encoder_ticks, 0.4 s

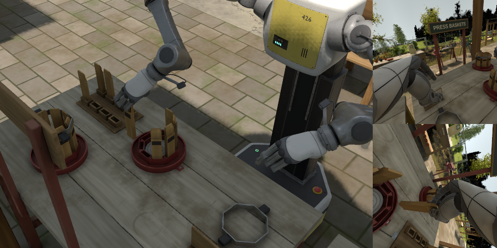R joints 99 53 -112 112 48 -78 78, 697 -240 209, 3 -55 -83, 100 6 -1, 5, tips 18 44 133, 25 65 133, 6 64 131, -11 75 131. L joints 37 83 -35 122 69 -31 51, 646 291 302, 20 -51 -83, -93 17 -33, 24, tips 14 -22 134, 17 -79 135, 7 -47 80, -11 -44 71. Torso joints 706. Base. Camera 1287 653 1048, -52 -54 -66, -72 69 1
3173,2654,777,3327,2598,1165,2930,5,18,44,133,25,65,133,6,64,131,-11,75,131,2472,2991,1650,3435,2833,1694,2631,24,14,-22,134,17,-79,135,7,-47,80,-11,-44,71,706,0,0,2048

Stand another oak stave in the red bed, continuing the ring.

3183,2540,804,3272,2648,1125,2960,0,20,56,128,24,58,130,6,59,129,-11,75,131,2473,2992,1650,3436,2833,1693,2632,25,14,-23,134,17,-78,135,7,-47,80,-11,-44,71,705,0,0,2048
